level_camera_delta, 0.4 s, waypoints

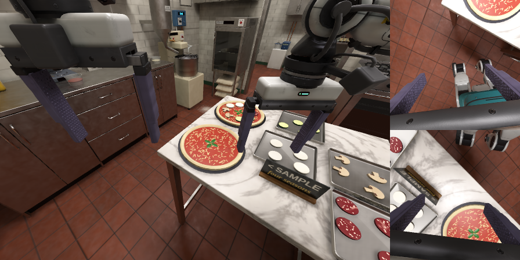R 185 250 243, 0 100 0, -100 0 1, 128. L -142 161 189, 0 100 0, 100 0 -1, 128. Base. Head 1 39. Camera 446, 0 63 78, 100 0 0

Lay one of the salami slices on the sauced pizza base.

R501499498500500500500 L501500499500500500500 B505500512
